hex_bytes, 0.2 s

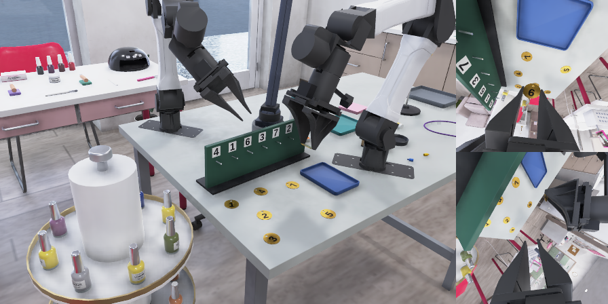R 35 286 735, 64 62 -46, 74 -65 16, 20. L 184 354 743, -37 90 -24, 57 1 -82, 31. Camera 474, 1 46 89, 100 -1 0

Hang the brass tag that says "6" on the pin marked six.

87D9898B27918477BBBBA79C8286DA872675AB99F1
